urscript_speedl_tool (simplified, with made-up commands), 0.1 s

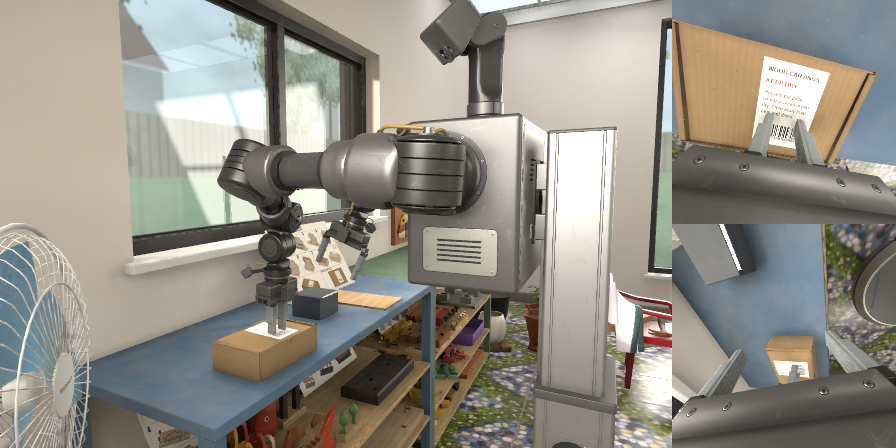R -2 245 1257, -38 93 3, 80 34 -49, 110. L -154 367 1101, -4 100 4, 52 -2 85, 30. Base. Camera 447, 0 10 100, 100 1 0

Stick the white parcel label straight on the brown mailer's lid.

right: speedl(in_tool([0.000, 0.000, 0.000, 0.00, 0.00, 0.00]), a=5)
right: rq_move(0)
left: speedl(in_tool([-0.067, 0.001, -0.041, 0.00, 0.00, 0.00]), a=5)
left: rq_move(185)
set_base([0.000, 0.000, 0.00])
